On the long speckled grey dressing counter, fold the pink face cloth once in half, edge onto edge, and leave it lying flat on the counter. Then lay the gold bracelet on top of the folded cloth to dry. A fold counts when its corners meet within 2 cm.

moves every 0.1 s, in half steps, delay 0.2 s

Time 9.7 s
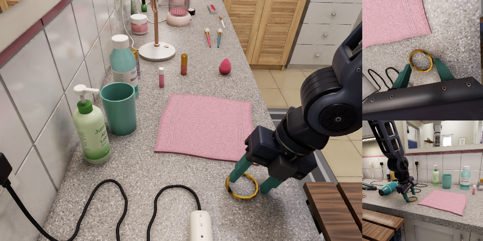C541 R538612328466594505593534486059e616443315

R529492496499500486500
hold
hold
R503500503498500499500
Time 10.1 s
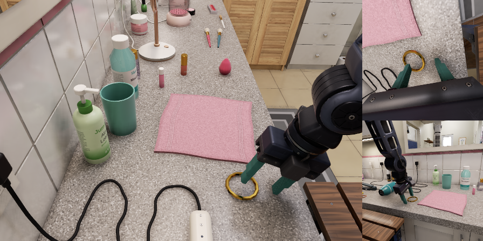C541 R544611327472596504595529486059e619442313

hold
hold
hold
R483484515505476494500
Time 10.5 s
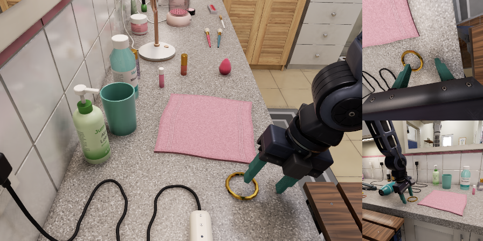C541 R544610327473596504595527486059e619442313

R464466528509450489500
R453466539511432486500
R456480539513430484500
R454492540513430484500
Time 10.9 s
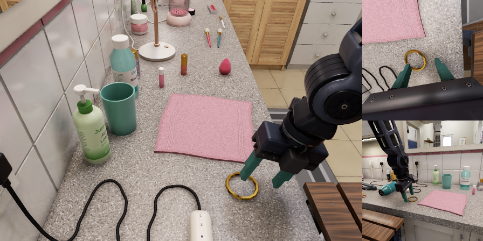C541 R540606330476597502597524505059e620442317

R452496540513430484500
R450498542511430483500
R449498541511430483500
R450500542513430484500
